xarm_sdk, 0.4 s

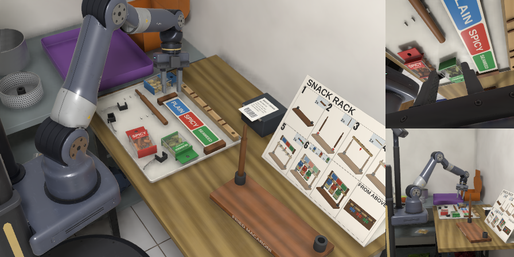R 498 62 139, -29 -31 -91, 91 -39 -16, 40. Base. Camera -328 -943 1121, 50 55 -67, 74 -68 0
arm.set_servo_cartesian([497.9, 62.0, 139.4, -169.8, 23.1, 70.8])
arm.set_gripper_position(309)
base.move(0.0, 0.0, 0.0)

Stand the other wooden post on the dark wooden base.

arm.set_servo_cartesian([485.8, 141.5, 93.1, -177.2, 33.0, 78.0])
